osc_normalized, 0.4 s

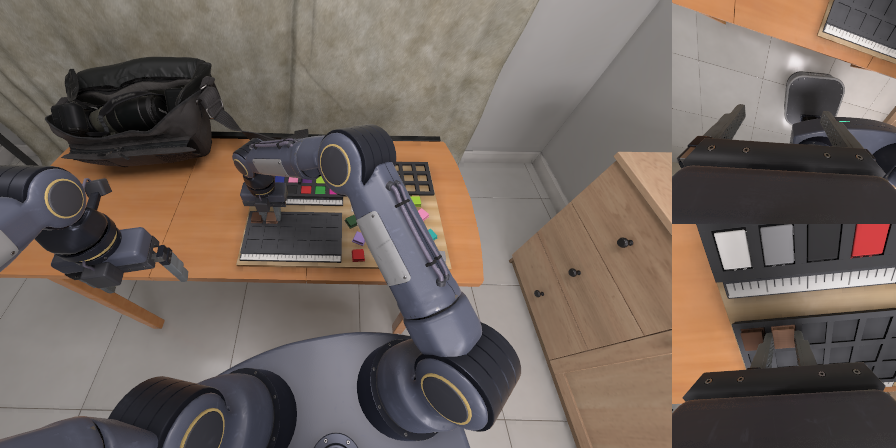R 544 91 38, -1 0 -100, -19 -98 0, 29. L 288 278 252, 0 0 -100, 0 -100 0, 110. Base. Camera 42 -11 716, 54 -10 -83, -17 -99 0

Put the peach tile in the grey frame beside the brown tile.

[0.000, 0.000, 0.000, -0.005, -0.009, -0.002, 0.20, 0.000, 0.000, 0.000, 0.000, 0.000, 0.000, -1.00, 0.000, 0.000, 0.000]
